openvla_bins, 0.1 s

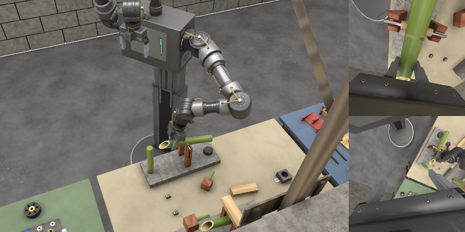R -179 -298 1514, -3 69 73, 88 36 -31, 110. L -11 144 1711, -25 73 64, 40 68 -61, 37. Base. Camera 1551, 3 -69 -72

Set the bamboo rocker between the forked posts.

128 128 128 128 128 128 255 128 128 129 128 128 128 56 128 128 128
